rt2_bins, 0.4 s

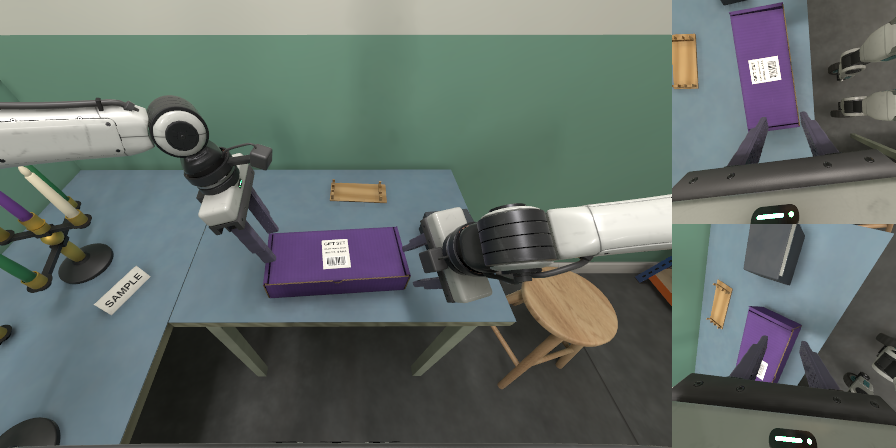R 427 -157 901, 43 12 -90, -86 -25 -44, 60. L 462 130 931, 2 -26 -97, -100 -7 0, 60. Base. Head 0 50. Camera 147 0 1362, 64 0 -77, 0 -100 0

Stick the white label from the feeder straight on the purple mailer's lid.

1 128 128 128 128 128 128 136 128 128 128 128 128 128 136 128 128 128 128 128
